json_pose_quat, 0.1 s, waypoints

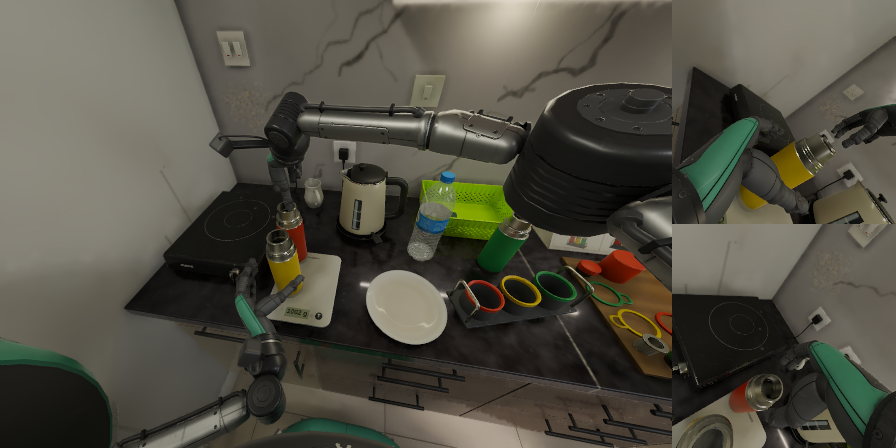R 510 211 248, 0 0 -100, 84 54 0, 69, tips 15 4 124, 24 89 125, 6 89 126, -10 40 66, -21 39 59. L 363 197 150, 98 -18 0, -18 -98 0, 96, tips 15 12 123, 22 -105 124, 4 -106 125, -13 -107 121, -28 -105 102. Base. Head 10 40. Camera 99 14 552, 73 13 -67, 17 -99 -1
{"right": {"position": [0.510, 0.211, 0.248], "rotation": [0.000, 0.481, 0.876, 0.001], "gripper": 0.069, "thumb": [0.015, 0.004, 0.124], "index": [0.024, 0.089, 0.125], "middle": [0.006, 0.089, 0.126], "ring": [-0.010, 0.040, 0.066], "little": [-0.021, 0.039, 0.059]}, "left": {"position": [0.363, 0.197, 0.150], "rotation": [0.065, 0.704, -0.065, 0.704], "gripper": 0.096, "thumb": [0.015, 0.012, 0.123], "index": [0.022, -0.105, 0.124], "middle": [0.004, -0.106, 0.125], "ring": [-0.013, -0.107, 0.121], "little": [-0.028, -0.105, 0.102]}, "base": [0.000, 0.000, 0.000], "head": [0.169, 0.700]}

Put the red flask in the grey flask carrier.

{"right": {"position": [0.511, 0.210, 0.248], "rotation": [-0.001, 0.485, 0.874, 0.001], "thumb": [0.015, 0.005, 0.124], "index": [0.024, 0.088, 0.125], "middle": [0.006, 0.088, 0.125], "ring": [-0.010, 0.040, 0.065]}, "left": {"position": [0.362, 0.197, 0.150], "thumb": [0.015, 0.013, 0.123], "index": [0.021, -0.106, 0.123], "ring": [-0.013, -0.106, 0.121], "little": [-0.029, -0.105, 0.102]}, "base": [0.000, 0.001, 0.000], "head": [0.168, 0.691]}
